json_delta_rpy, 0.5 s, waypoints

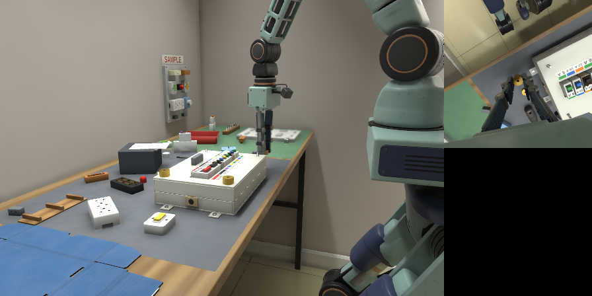R 382 -164 858, 0 0 -100, 22 97 0, 23. Base. Camera 140 797 1093, 36 -90 -23, -93 -36 -2

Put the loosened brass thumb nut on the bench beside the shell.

{"arm": {"position": {"x": -1.1, "y": -4.7, "z": -48.6}, "rotation": {"roll": -0.3, "pitch": 0.0, "yaw": -17.5}, "grip": 0.09}}
